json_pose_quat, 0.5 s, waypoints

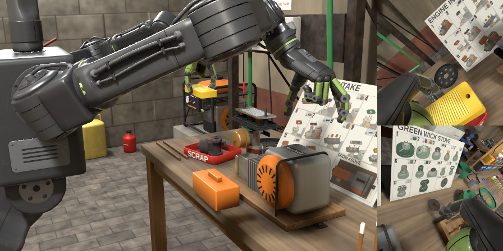R 563 -244 262, 0 0 -100, 60 -80 0, 96, tips 15 -9 124, 23 102 125, 6 103 125, -10 41 66, -21 39 60. L 514 245 247, 0 1 -100, -100 -1 0, 49, tips 15 -13 125, 23 -77 126, 6 -77 125, -10 -42 56, -22 -41 51. Base. Camera 6 -954 474, 35 90 -26, 93 -37 -4
{"right": {"position": [0.563, -0.244, 0.262], "rotation": [0.001, -0.949, -0.314, -0.001], "gripper": 0.096, "thumb": [0.015, -0.009, 0.124], "index": [0.023, 0.102, 0.125], "middle": [0.006, 0.103, 0.125], "ring": [-0.010, 0.041, 0.066], "little": [-0.021, 0.039, 0.060]}, "left": {"position": [0.514, 0.245, 0.247], "rotation": [0.003, -0.712, 0.703, 0.003], "gripper": 0.049, "thumb": [0.015, -0.013, 0.125], "index": [0.023, -0.077, 0.126], "middle": [0.006, -0.077, 0.125], "ring": [-0.010, -0.042, 0.056], "little": [-0.022, -0.041, 0.051]}, "base": [0.000, 0.000, 0.000]}

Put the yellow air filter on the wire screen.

{"right": {"position": [0.562, -0.245, 0.262], "rotation": [0.001, -0.949, -0.315, -0.001], "index": [0.023, 0.103, 0.125], "ring": [-0.010, 0.041, 0.065], "little": [-0.021, 0.039, 0.059]}, "left": {"position": [0.559, 0.060, 0.267], "rotation": [0.004, -0.708, 0.706, 0.000], "gripper": 0.034, "thumb": [0.017, -0.031, 0.122], "index": [0.022, -0.068, 0.124], "middle": [0.006, -0.068, 0.123], "ring": [-0.011, -0.042, 0.056], "little": [-0.021, -0.041, 0.051]}}
